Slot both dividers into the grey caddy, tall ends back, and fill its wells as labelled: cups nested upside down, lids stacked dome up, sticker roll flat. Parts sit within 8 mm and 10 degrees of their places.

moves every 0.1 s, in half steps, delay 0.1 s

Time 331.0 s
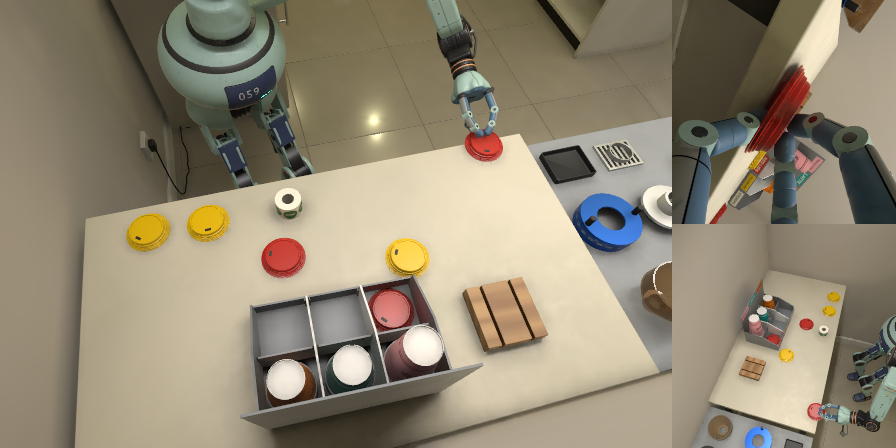C560 R592701429524534409509406467011t500479648i508506647m492506648e526609480

R501480491t500507497i495496497m506496496
R502460480t500511495i491494493m510493492
R492450463504502500500t500513495i487492490m514491490
R479454446506502501500t500509496
R465460426507502504500
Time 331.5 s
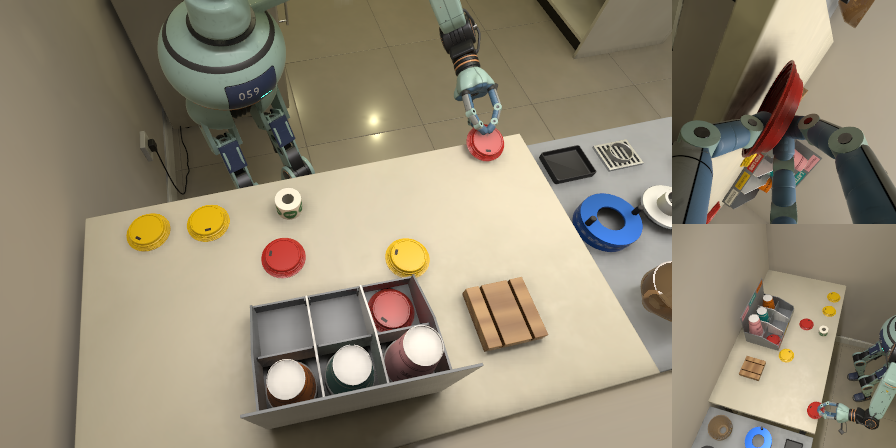C560 R590693423523536409509407465003t500484645i506503646m495503646e523599474

R454468414507504504500
R447472410510504503500
R444476411510502503500
R443478408508502502500
R442478410508504502500
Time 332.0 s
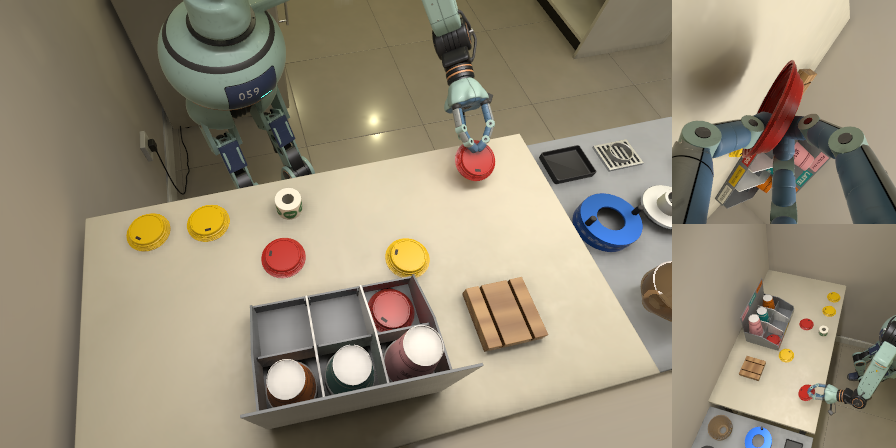C560 R577685400520543412511410458003t500484645i506503646m495503646e515584458

R441478411510504503500
R441478411510502503500
R441480411508502502500
R440480413506502501500
R438480412506502501500
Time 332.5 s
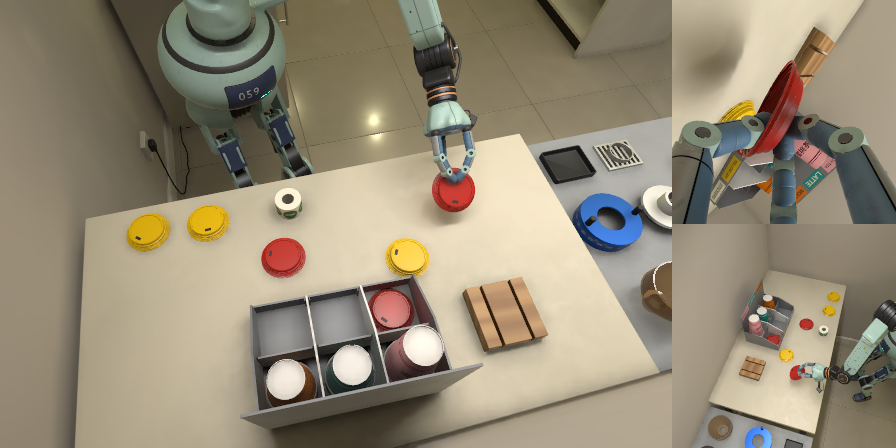C560 R560679376517550415512413451003t500484645i506503646m495503646e503575444

R437478411508502502500
R436480413508500502500
R438482416506500501500
R439484415507500500500
R438486412507500500500
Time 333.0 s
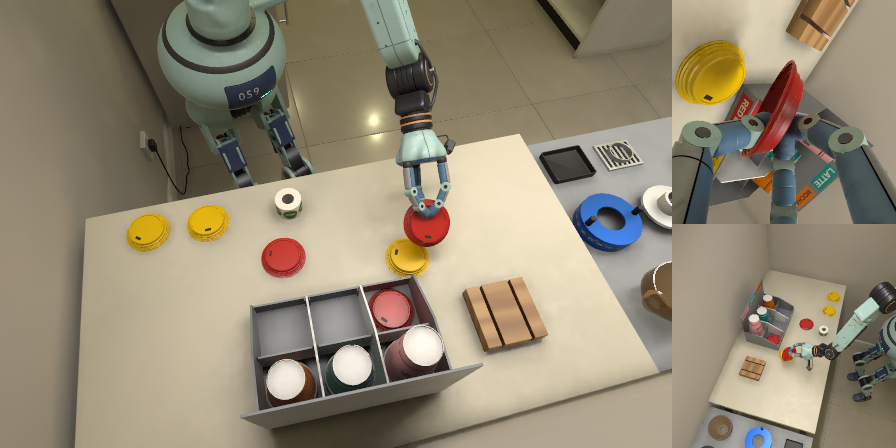C560 R541674350516556419513417445003t500484645i506503646m495503646e490569433

R437488414507500500500
R443494420
R454498433504500500500
R466500452
R482500475
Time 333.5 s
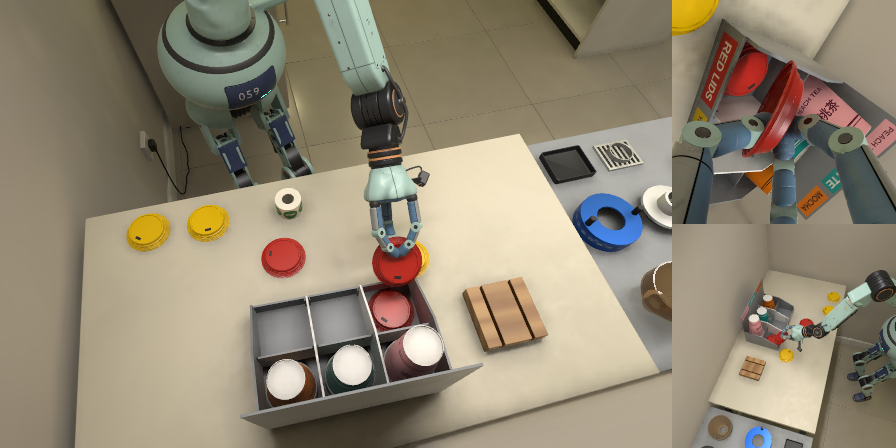C560 R527672331516560422513420441003t500484645i506503646m495503646e481569424

R495500492
hold
R502500501
hold
hold
hold
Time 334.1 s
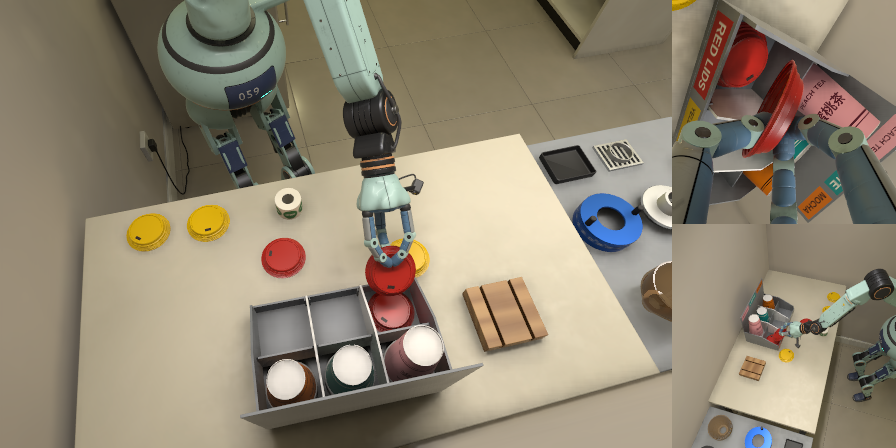C560 R527672330516560422513420441003t500484645i506503646m495503646e481569424

R502500501
hold
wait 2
R502512485502500501500
R504524470
R507536460
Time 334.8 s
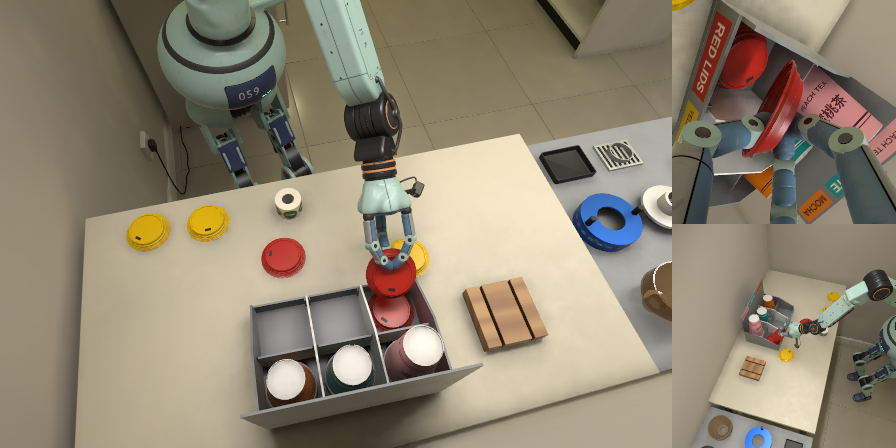C560 R528676326516561422513421441003t500484645i506503646m495503646e481572421

R507540460
R508540463
R508538467
R507532472
R504524477t500506497i491495494m510495494
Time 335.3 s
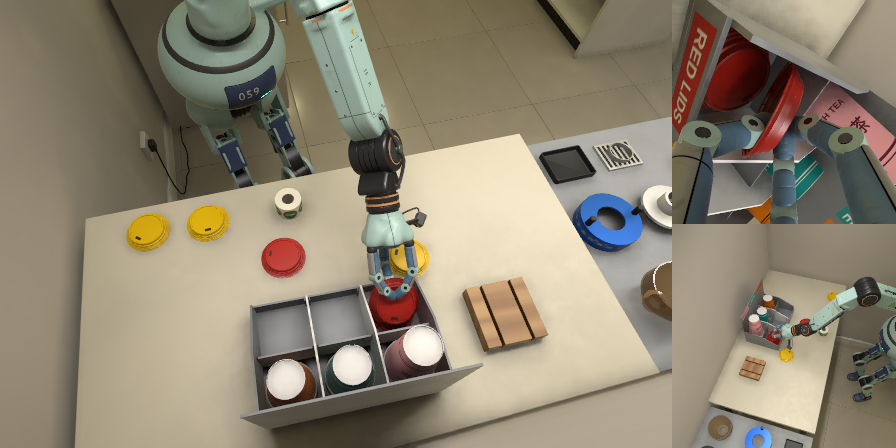C560 R529685317516561422513421441003t500484645i506503646m495503646e484584414

R501512487t500502499i497498498m503498498
Rt500499500i501500500m499500500
Rt500497500i502502500m497501500
Rt500495500i504502500m496502500
Rt500489500i512507500m487508500
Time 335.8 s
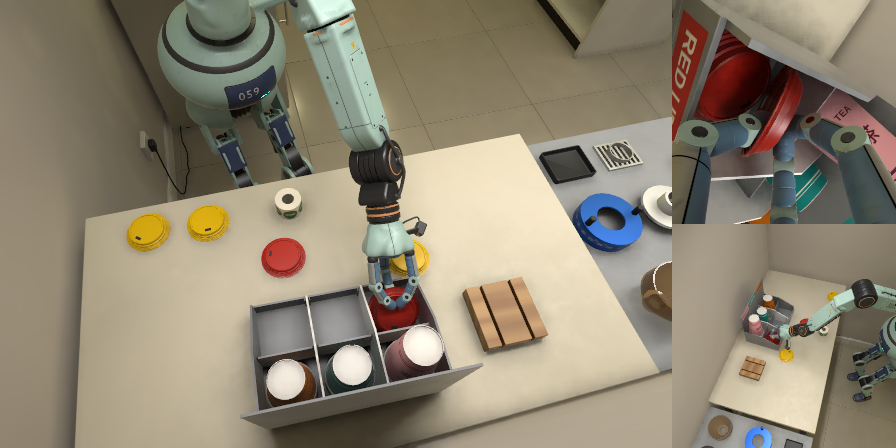C560 R530687315516561422513421441009t500481645i509504646m492504646e484586413

Rt500491501i512507501
Rt500498501m490506501
Rt500503501
hold
Ri501501500
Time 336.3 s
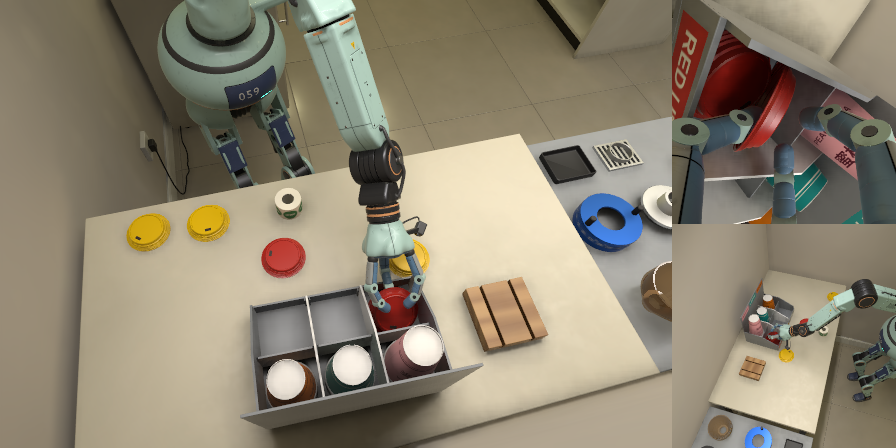C560 R530687315516561422513421441031t500476647i520511647m480512647e484586413

hold
hold
R498506520
R494510541t500495500i504503500m495503500
R491504550502500501500t500483500i515509500m485509500
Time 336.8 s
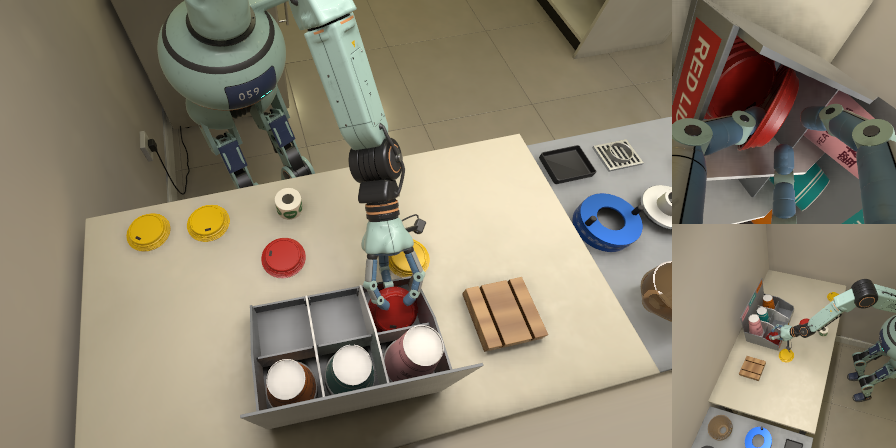C560 R529688320516561422513421441033t500475647i522512647m479512647e485584415

R492496549503500502500t500476500i520512500m479512500
R499494541507502504500
R504494533512504507500t500485500
R510490527513506510500t500495500
R513488529514504511500t500499500i502501500
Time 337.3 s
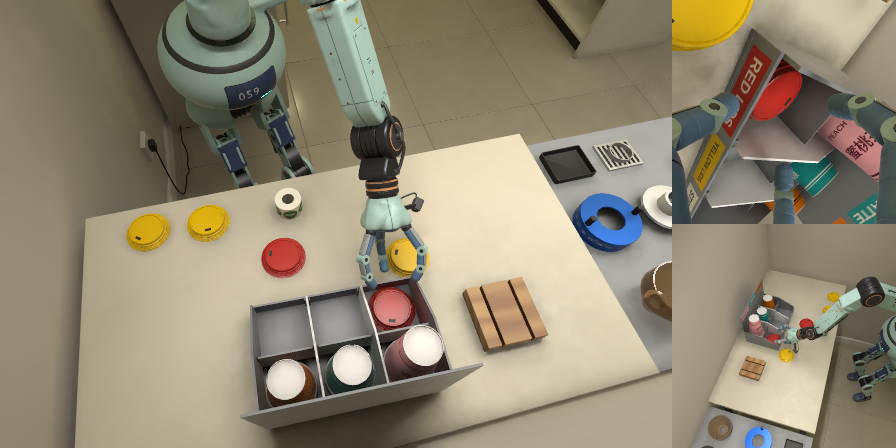C560 R529686330511567426515426435080t500451647i541524647m458524647e486578420

R515492530517504510500
R514496527517504510500t500501500
R516502524518502509500
R515506521520502510500
R517508519520504510500
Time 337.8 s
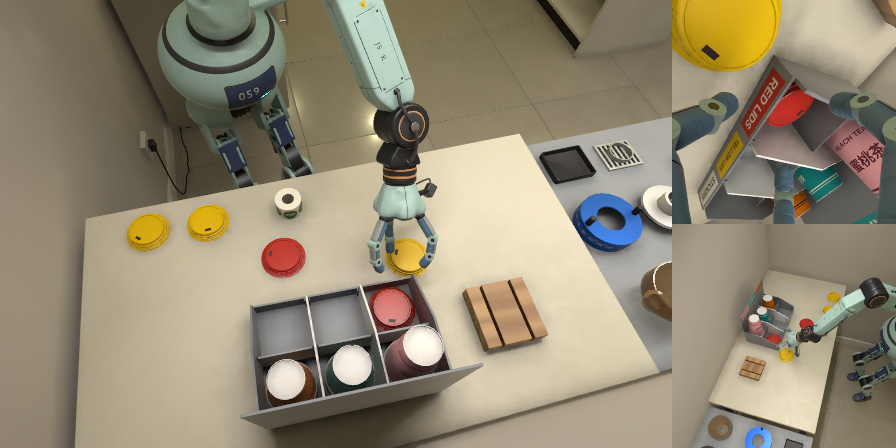C560 R533686337503578438520439423081t500451647i542524647m458524647e488577423

R518510517523504509500
R518510513526502506500
R516510512529502506500
R515510509532500505500
R515512509536500503500
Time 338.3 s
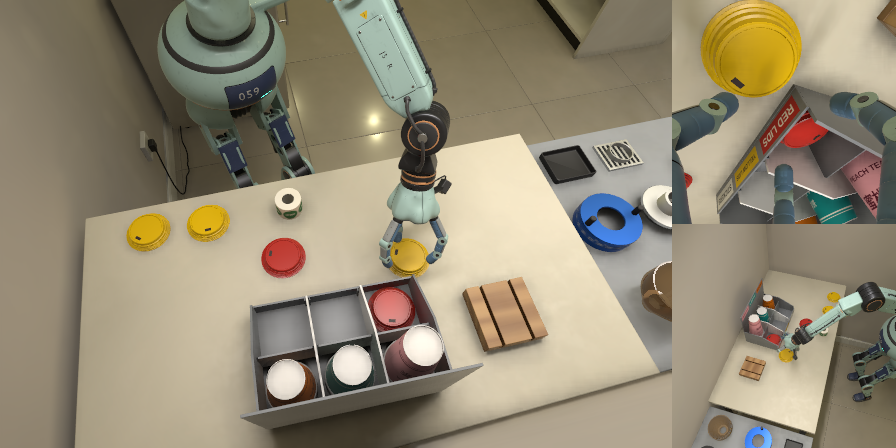C560 R537689342496591459521461410081t500452647i542524647m458524647e490583420

R515510509537498501500
R512510507538496499500
R509510505536496498500
R508510507533496496500
R504510505528496496500
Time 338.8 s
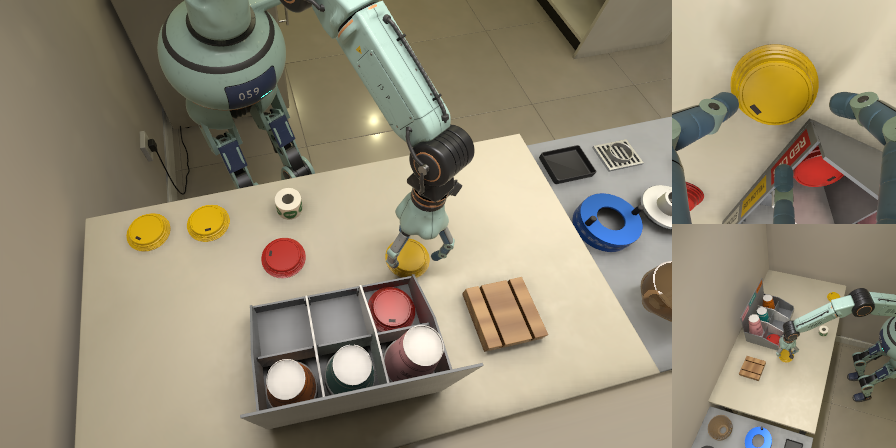C560 R541692345499600493524494403081t500452647i542524647m458524647e491596413

R502506504521498496500
hold
hold
hold
hold
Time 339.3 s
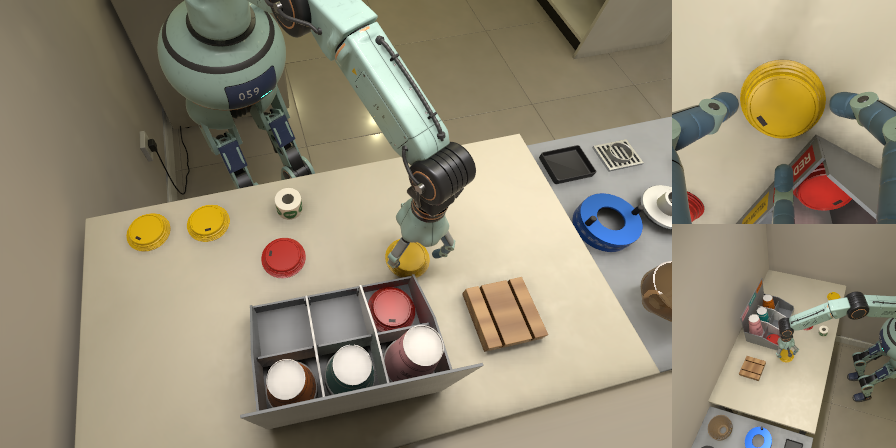C560 R541692346500600500525500403081t500452647i542524647m458524647e490602411

hold
R498500499
hold
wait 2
R500522500
R499542502
